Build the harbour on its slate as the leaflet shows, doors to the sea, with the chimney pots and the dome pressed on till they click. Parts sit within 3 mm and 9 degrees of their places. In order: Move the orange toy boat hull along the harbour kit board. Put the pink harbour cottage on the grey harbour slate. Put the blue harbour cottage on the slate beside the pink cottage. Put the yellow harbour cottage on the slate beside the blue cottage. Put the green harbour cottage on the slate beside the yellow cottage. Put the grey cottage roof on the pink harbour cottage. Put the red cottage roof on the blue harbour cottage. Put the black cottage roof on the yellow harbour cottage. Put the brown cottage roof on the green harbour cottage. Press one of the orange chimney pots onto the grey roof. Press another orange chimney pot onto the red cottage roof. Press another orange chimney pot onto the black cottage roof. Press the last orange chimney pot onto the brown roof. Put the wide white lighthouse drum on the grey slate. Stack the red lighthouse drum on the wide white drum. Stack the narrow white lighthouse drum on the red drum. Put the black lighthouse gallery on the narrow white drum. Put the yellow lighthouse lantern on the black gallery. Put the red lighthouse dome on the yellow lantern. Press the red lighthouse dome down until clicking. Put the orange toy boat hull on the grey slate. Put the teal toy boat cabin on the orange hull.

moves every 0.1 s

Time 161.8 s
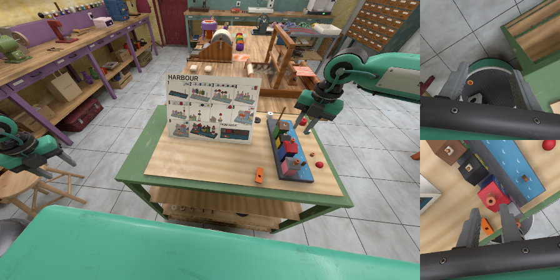C549 R585590346499600499581500441027e649526278 L373610312500600500573500569059e345545223

hold
hold
hold
B500499497
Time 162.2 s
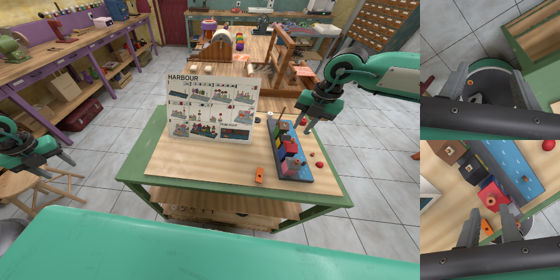C549 R585590346499600499581500441027e649526278 L373610312500600500573500569059e345545223

B501497487
R501500499501500500500 B503493472
R503500499 L503498499500500500500 B504489458
B504486447
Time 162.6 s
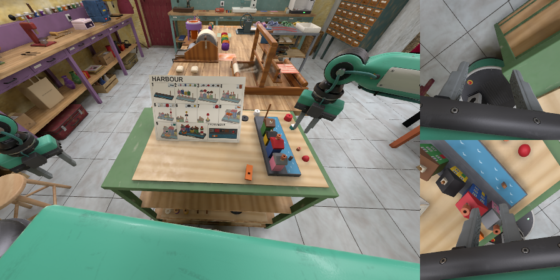C549 R585590346500600500581500441027e648526281 L373610312500600500573500569059e344545220

B505483438
L500499498 B505482431
B505482429
B505482429
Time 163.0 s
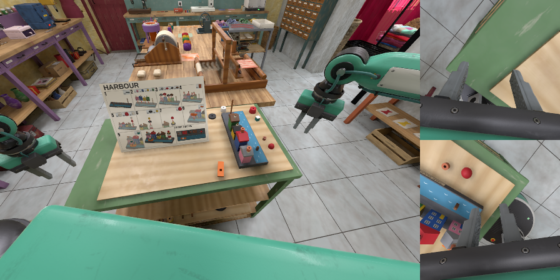C549 R585590346500600500581500441027e646526281 L373610311500600500573500569059e344545218

B505482432
B505484439
B504487449
B503490461
